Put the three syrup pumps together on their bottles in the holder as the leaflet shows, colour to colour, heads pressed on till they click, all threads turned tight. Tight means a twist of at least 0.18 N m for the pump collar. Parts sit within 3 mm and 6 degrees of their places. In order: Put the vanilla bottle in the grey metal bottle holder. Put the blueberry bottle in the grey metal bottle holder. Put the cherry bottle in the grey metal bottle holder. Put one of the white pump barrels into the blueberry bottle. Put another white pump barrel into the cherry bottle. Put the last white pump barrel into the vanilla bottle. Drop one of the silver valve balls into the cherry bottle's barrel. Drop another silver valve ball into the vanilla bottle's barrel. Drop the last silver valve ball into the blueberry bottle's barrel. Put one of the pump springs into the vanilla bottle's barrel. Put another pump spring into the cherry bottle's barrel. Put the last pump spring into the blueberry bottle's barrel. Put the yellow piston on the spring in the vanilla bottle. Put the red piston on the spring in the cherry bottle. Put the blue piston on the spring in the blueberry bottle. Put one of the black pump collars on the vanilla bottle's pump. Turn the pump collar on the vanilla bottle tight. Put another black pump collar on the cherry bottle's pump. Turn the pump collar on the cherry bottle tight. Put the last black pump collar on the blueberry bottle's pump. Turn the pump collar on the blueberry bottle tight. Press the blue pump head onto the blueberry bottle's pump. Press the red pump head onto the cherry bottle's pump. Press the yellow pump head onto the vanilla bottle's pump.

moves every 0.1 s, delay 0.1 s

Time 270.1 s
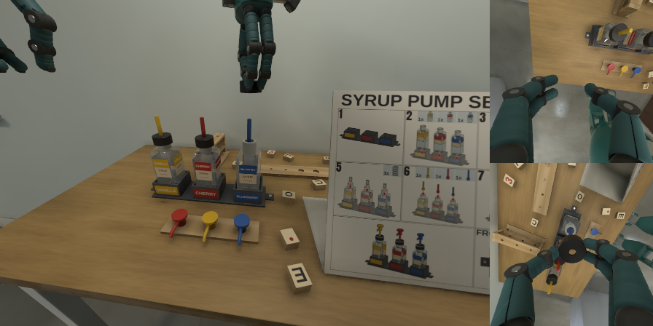C529 R506510336501600497531497405033t500475645i512525646m488525646e556460283 L421499321500600500600500496040t500529645i512472647m488472646e377461264 E507529

R500526500500496500500
R500515500
hold
R500501500
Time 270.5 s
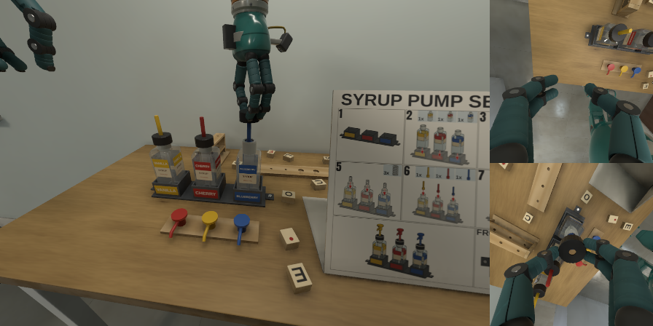C529 R506522336502600498541497409033t500475645i512525646m488525646e557467284 L421499321500600500600500496040t500529645i512472647m488472646e377460264 E507529

hold
hold
R501502500
R501504500499500501500
R501504500
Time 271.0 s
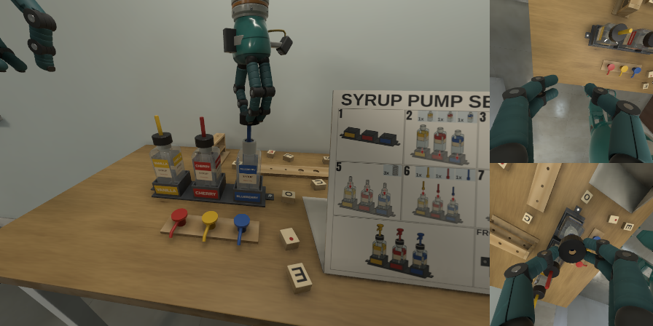C529 R506523336501600497541497409033t500475645i512525646m488525646e557467284 L421499321500600500600500496040t500529645i512472647m488472646e377460264 E507529

R500503500
hold
hold
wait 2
R499500501
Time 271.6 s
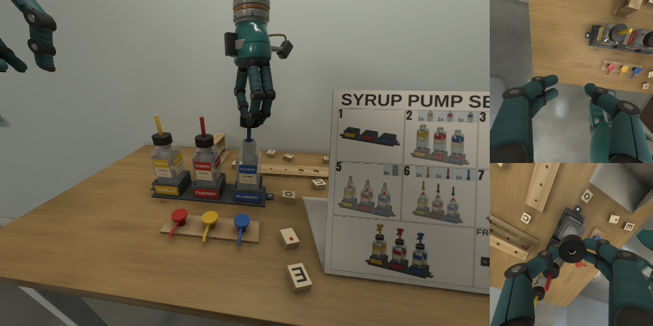C529 R507524336501600497541497409033t500475645i512525646m488525646e558468284 L421499321500600500600500496040t500529645i512472647m488472646e377460264 E507529

R499501501
R500502500
R500503500
R500505500
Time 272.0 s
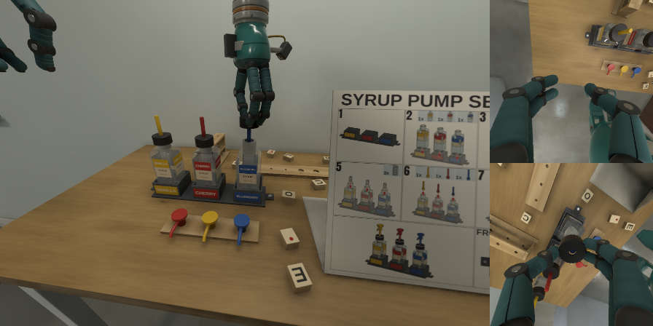C529 R506524336501600497541497409033t500475645i512525646m488525646e557468284 L421499321500600500600500496040t500529645i512472647m488472646e377460264 E507529

R500508500
R500511500
R500513500
R501513500
